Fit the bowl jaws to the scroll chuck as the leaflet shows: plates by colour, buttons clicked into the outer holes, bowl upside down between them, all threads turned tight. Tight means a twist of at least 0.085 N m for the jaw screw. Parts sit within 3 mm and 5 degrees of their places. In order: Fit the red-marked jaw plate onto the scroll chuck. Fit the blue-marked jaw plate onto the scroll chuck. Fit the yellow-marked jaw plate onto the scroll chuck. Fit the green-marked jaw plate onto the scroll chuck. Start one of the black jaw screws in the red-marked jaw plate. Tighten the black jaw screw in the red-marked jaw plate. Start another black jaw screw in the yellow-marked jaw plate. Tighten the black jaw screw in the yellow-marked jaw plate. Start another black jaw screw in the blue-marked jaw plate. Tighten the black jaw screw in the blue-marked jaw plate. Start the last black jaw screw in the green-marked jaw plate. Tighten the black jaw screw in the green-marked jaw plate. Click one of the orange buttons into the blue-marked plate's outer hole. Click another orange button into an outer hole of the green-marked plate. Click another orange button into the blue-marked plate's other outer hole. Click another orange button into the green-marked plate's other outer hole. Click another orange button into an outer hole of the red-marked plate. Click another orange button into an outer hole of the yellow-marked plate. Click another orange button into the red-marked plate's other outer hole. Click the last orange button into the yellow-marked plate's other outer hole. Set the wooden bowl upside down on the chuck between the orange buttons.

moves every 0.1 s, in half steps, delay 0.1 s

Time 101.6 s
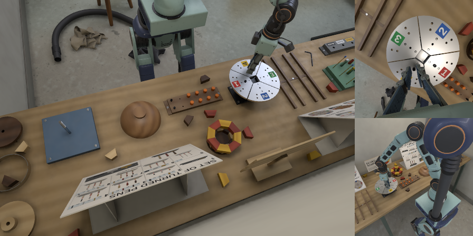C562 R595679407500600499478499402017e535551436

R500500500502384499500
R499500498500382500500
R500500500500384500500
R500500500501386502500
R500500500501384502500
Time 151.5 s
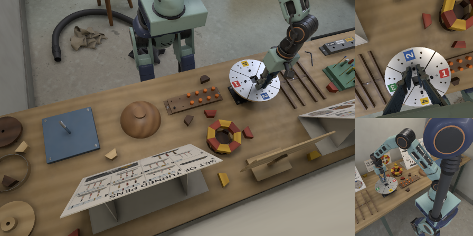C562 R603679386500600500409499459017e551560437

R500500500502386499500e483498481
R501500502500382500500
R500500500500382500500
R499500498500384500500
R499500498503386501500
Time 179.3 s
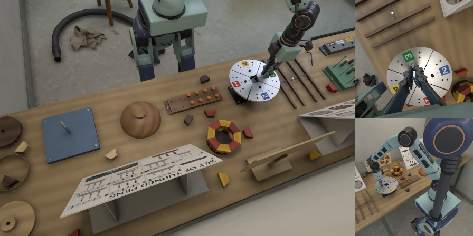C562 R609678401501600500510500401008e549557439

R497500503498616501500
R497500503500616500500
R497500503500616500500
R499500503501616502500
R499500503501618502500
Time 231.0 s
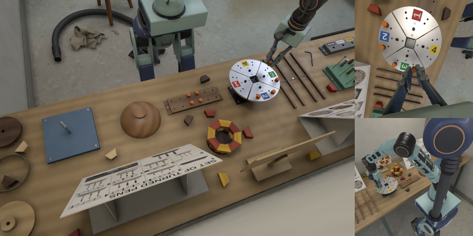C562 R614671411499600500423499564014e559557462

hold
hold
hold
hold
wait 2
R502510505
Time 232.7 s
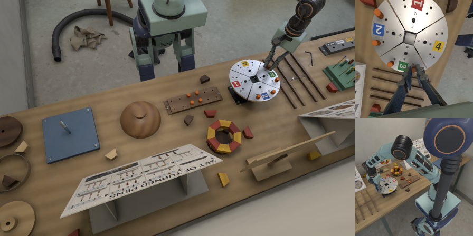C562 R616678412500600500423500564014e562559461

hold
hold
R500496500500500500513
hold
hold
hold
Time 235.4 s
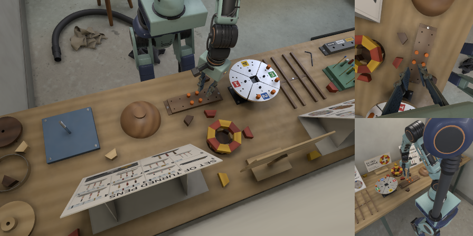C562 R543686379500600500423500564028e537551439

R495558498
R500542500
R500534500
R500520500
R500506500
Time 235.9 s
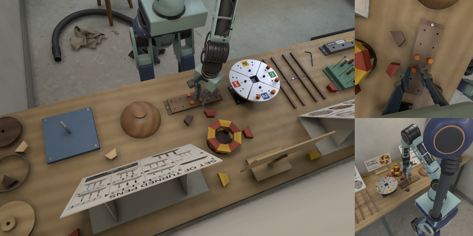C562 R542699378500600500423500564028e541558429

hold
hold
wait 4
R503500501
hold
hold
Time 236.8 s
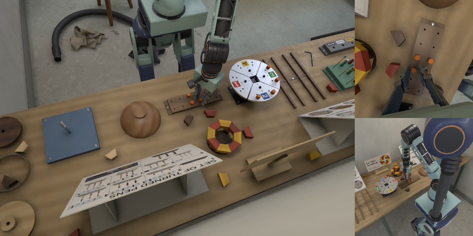C562 R543700378500600500423500564028e541558429

R499500498500500500472
hold
hold
hold
hold
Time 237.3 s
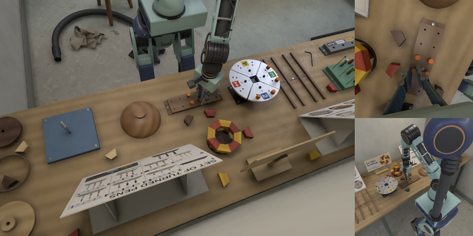C562 R543700378500600500423500564015e541558429

hold
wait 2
R500476500
R501450502
R507424501
R515412500
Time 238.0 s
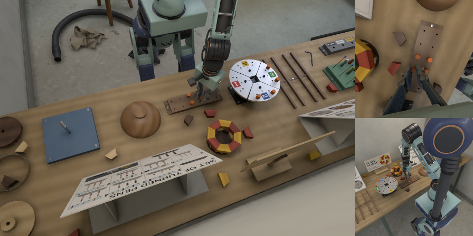C562 R543694378500600500423500564014e540555432

R532410499e492472556
R551418501
R571438503501500502500
R586454501
R595474501
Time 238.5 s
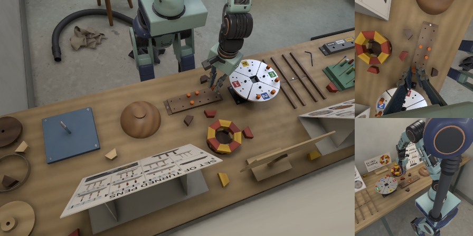C562 R553673378500600500423500564014e538549446

R597488502
R591500503
R579506504
R549516502
R520522500
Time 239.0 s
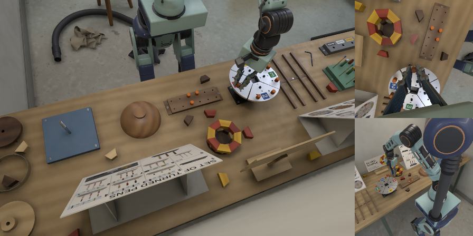C562 R577670379499600500423499564014e547553447

R506518499
hold
hold
hold
hold
hold
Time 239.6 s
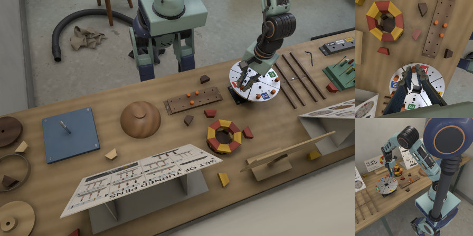C562 R580673379500600500423500564014e550555446

hold
R503512503
R507522506
R506524504
R503520501
R500520500
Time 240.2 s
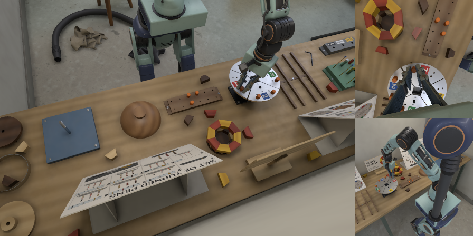C562 R581677380500600500423500564014e551556445

R500522500
R500520500
R500512500
R500506500
R500498500
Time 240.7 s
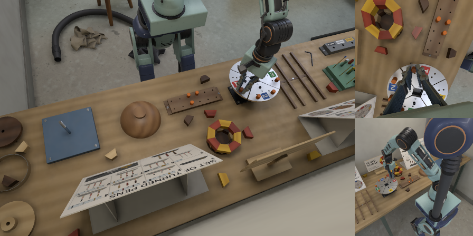C562 R581678380500600500423500564014e552557444

R500496500
hold
hold
R500496500500500500513
hold
hold
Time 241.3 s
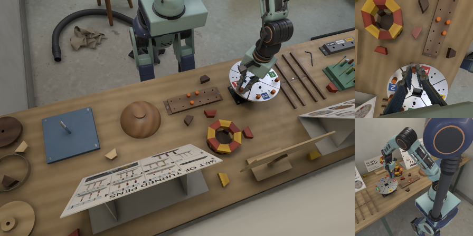C562 R581678380500600500423500564016e552556444

hold
hold
hold
R496478502
R484460503
R451466509
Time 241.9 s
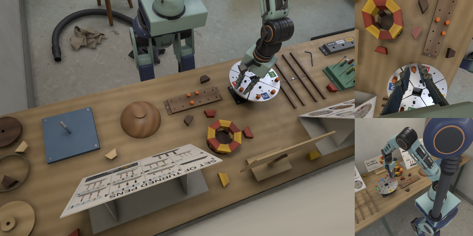C562 R581676380500600500423500564028e551556445

R419488515
R404498517
R401500518
R401508518
R404522517
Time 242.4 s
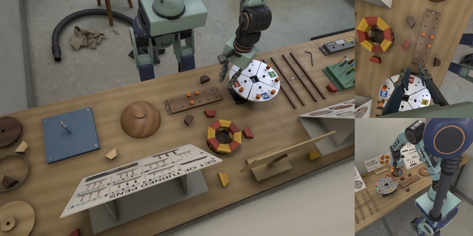C562 R561672384500600500423501564028e538548449

R416544514
R431564511e509510472
R456576509
R476578504
R488568503
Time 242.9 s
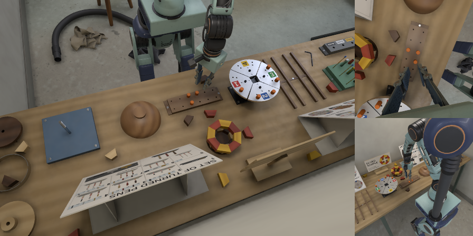C562 R541685387500600500423500564028e535548443

R496552502
R500540500
R502532499
R500518500
hold
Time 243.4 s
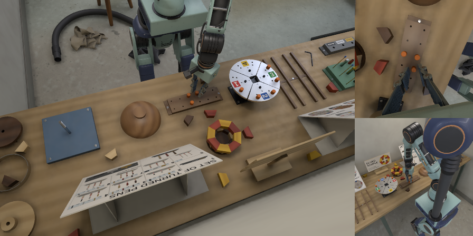C562 R539699387500600500423500564028e540555433

hold
hold
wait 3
R500500500500500500472
hold
hold
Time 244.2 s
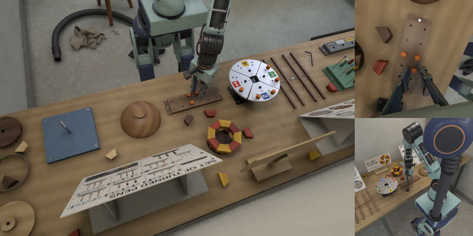C562 R539700387500600500423500564026e540555433

hold
hold
hold
hold
hold
R500474500
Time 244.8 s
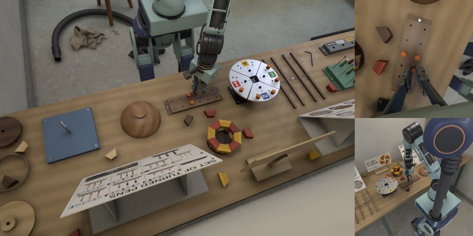C562 R539700387500600500423500564014e540555433

R502444499
R508416503
R519404509
R537406519
R554420528
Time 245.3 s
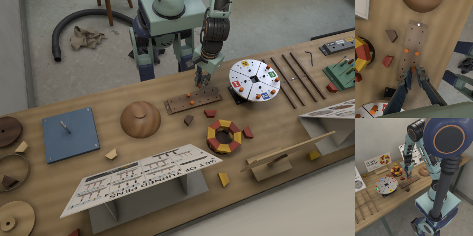C562 R541683388500600499423501564014e534547445

R574440537
R590460543
R595482550
R596494549
R597500551
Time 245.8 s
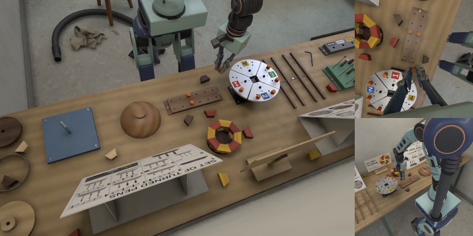C562 R561669399499600500423500564014e531542458

R596500549
R597500551
R597500551
R589502548e540516521
R577504540
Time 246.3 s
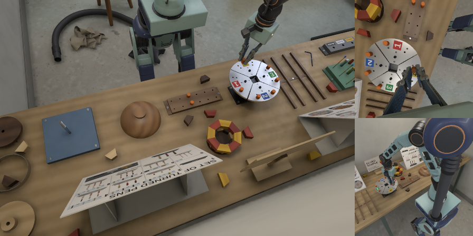C562 R587669412499600500423499564014e540545463

R551514525
R525524511
R508520503
hold
hold
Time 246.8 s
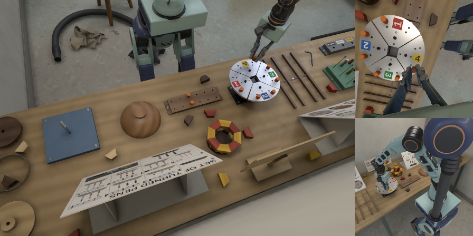C562 R599673419500600500423499564014e548549465

hold
hold
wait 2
R502512505
R504522509
R503526507
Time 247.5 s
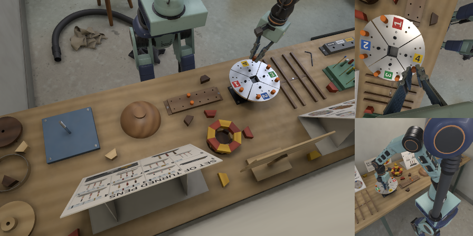C562 R599674419500600500423500564014e548549465

R502522504
R500520500
R500522500
hold
hold
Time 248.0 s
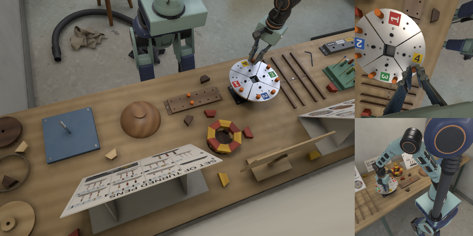C562 R599678420500600500423500564014e551551464

R500504500
R500498500
R500496500
hold
hold
R500500500
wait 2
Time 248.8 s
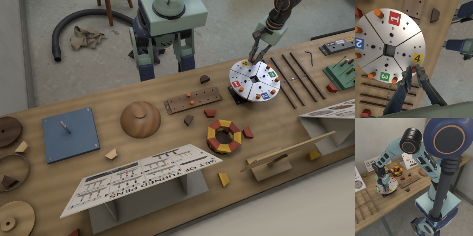C562 R599678420500600500423500564014e551551464

hold
R500500500500500500513
hold
hold
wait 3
R495474498
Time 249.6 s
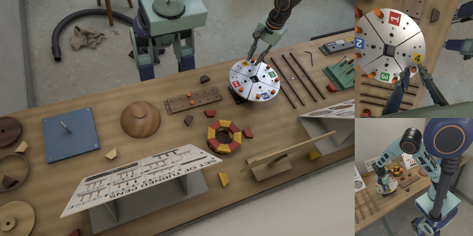C562 R599678420500600500423500564028e551551464

R484454490
R456464471
R428488451
R415500442
R413500443
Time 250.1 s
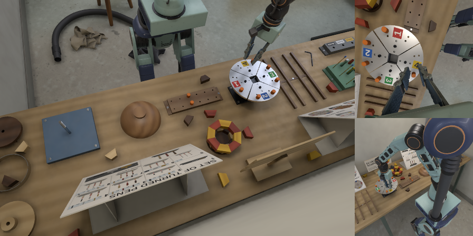C562 R591672414500600500423500564028e543547463

R412500441
R415500442
R412500441
R412500441
R412500441
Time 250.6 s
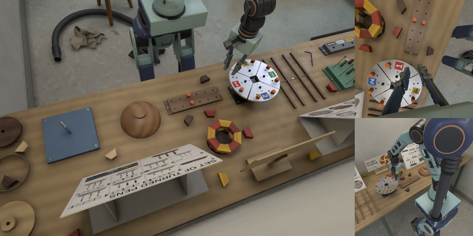C562 R567672398500600500423500564028e535545456

R415500442
R413506443
R417516443
R424538449e515522450
R436560456
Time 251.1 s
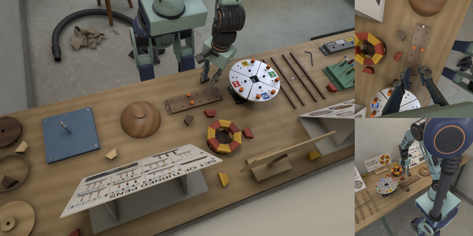C562 R544673382500600500423500564028e532546446

R456576470
R474582481
R489574494
R497558499
R501544502
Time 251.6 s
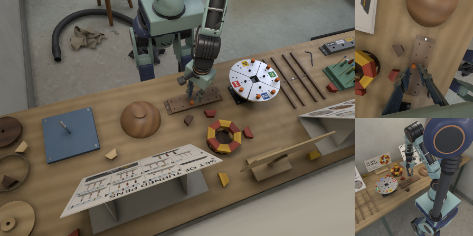C562 R533692374500600501423499564028e537555430

R500534500
R500518500
R500506500
hold
hold
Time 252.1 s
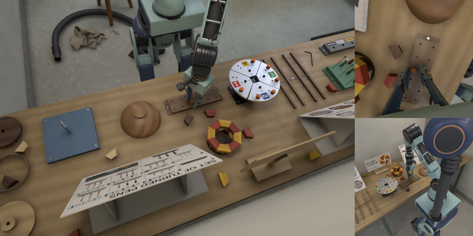C562 R533700374500600500423500564028e538559425

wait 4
R503500501
hold
hold
R500500500500500500472
hold
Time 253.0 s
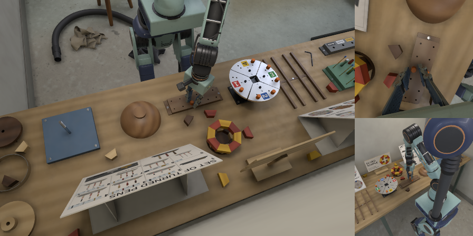C562 R533700375500600500423500564027e538559426

hold
hold
hold
hold
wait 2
R500472500
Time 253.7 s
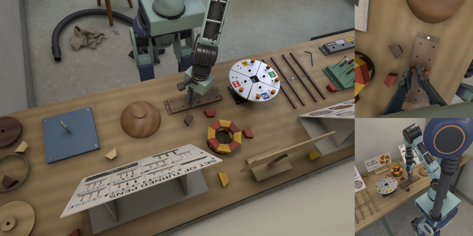C562 R533700375500600500423500564014e538559426

R502440499
R509414505
R520402511
R540406521
R558420531
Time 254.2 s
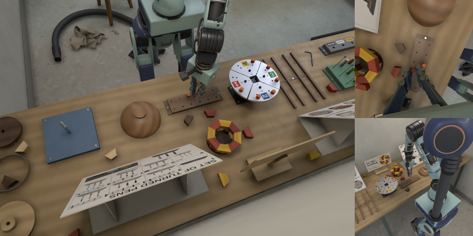C562 R535683376500600499423501564014e535550437

R577444540
R591466547
R600484552
R597496551
R592502549
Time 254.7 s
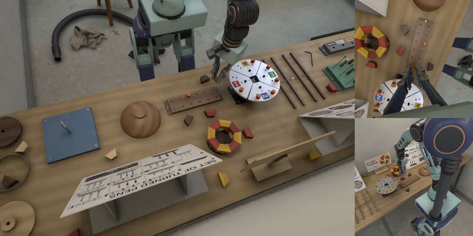C562 R556669387500600500423500564014e534545452

R581504543
R554514528
R524524513
R508520503
hold
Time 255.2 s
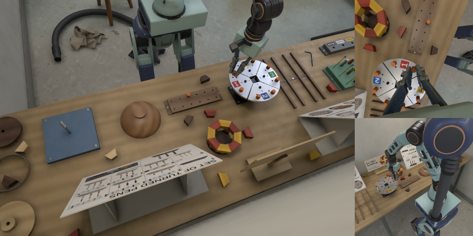C562 R574672396499600500423499564014e540547455

hold
hold
R498500501
hold
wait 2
R504512505
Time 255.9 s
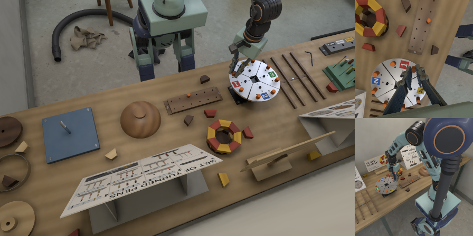C562 R574673396500600500423500564014e540547455

R509522509e519510503
R508524507
R503520503
R498520501
R498522501
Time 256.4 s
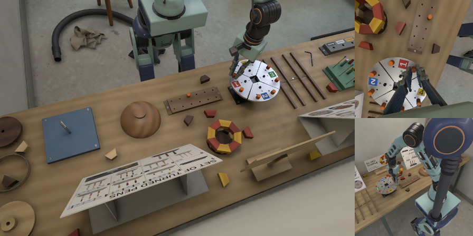C562 R575677397500600500423500564014e544549455

hold
hold
R498504501
R498498501
R498496501
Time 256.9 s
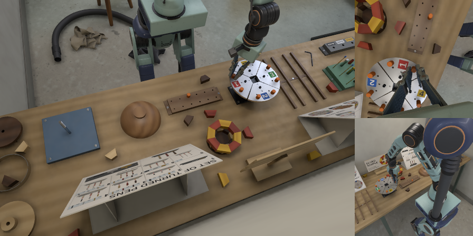C562 R575678397500600500423500564014e544549454

hold
hold
R500500500
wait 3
R498500501500500500513
hold
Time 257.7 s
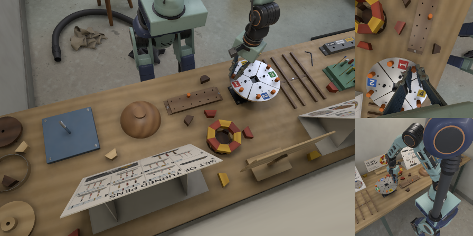C562 R575678397500600500423500564014e544549454

hold
hold
R502500499
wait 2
R493474499
R480454496
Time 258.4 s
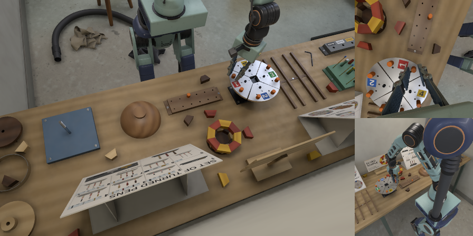C562 R575678397500600500423500564028e544549454

R448462486
R415486477
R401500470
R398502469
R399506471
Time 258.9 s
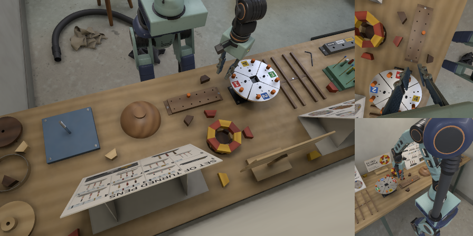C562 R559672393500600500423500564028e533544454

R402514472
R412536474
R421560476
R444578483
R470582492
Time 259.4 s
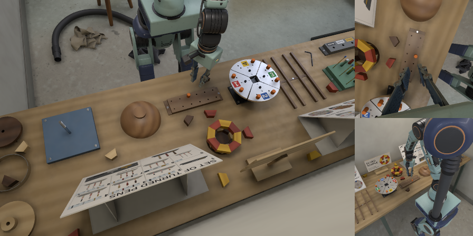C562 R534679385500600500423500564028e530546445

R488574497
R496558500
R498544501
R500534500e511518475
R500520500e508512488
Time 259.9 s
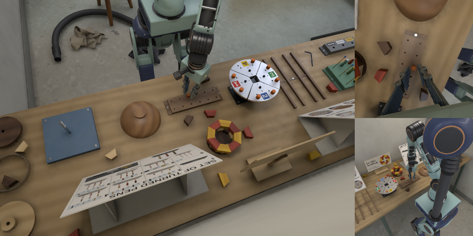C562 R530696384500600500423500564028e535554431

Re503504497
hold
hold
hold
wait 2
R500500500500500500472
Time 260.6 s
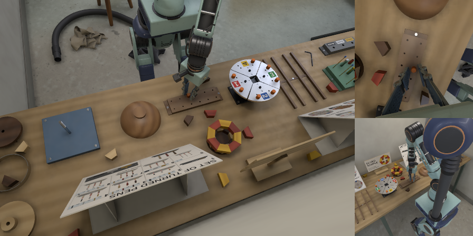C562 R530700384500600500423500564028e536555430

hold
hold
hold
hold
hold
